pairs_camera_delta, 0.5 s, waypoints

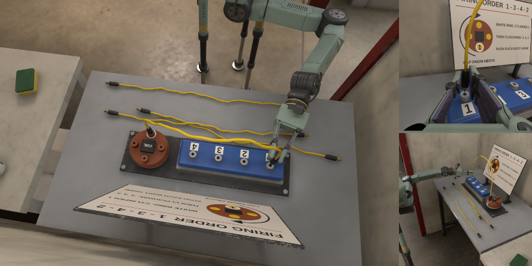R 221 65 793, -41 89 -21, -91 -39 15, 15. Base. Camera 922, -2 -38 -93

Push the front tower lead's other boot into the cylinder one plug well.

position x=-1 y=+6 z=+11 rotation rx=-0.7 ry=-0.4 rz=+0.2 grip=-15 | base forward=+0 left=+0 turn_left=+0.0
